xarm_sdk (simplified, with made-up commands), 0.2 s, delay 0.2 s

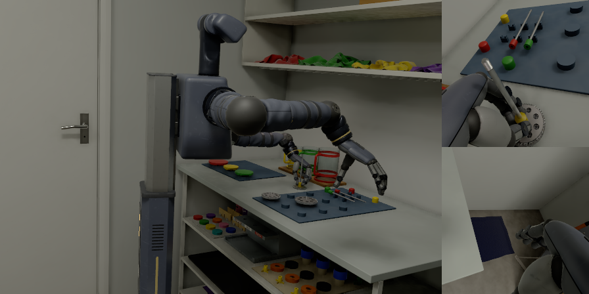R 398 -440 241, 0 0 -100, 87 -50 0, 96, tips 15 -12 123, 21 106 124, 4 106 125, -13 107 122, -28 104 102. L 582 378 24, -19 -28 -94, -81 58 -1, 6, tips 22 -36 124, 23 -59 126, 5 -54 122, -10 -42 56, -22 -42 51. Base. Camera -262 -1557 565, 23 96 -19, 97 -22 5
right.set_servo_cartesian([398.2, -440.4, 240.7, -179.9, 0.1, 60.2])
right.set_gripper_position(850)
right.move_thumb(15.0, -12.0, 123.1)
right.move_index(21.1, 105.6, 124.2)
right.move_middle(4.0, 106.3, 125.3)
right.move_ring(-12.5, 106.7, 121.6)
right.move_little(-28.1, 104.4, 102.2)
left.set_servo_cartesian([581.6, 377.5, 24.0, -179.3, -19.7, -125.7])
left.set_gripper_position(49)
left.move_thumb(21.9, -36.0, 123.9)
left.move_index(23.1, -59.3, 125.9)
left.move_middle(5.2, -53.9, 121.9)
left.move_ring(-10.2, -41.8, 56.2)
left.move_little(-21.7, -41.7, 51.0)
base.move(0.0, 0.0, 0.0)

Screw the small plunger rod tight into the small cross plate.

right.set_servo_cartesian([399.3, -440.1, 240.4, -179.8, 0.2, 60.2])
left.set_servo_cartesian([580.6, 376.9, 17.7, -179.8, -19.8, -140.0])
left.set_gripper_position(0)
left.move_thumb(12.9, -62.0, 111.9)
left.move_index(20.0, -40.0, 117.9)
left.move_middle(6.1, -51.4, 121.8)
left.move_ring(-10.1, -43.7, 55.4)
left.move_little(-21.1, -41.7, 51.1)
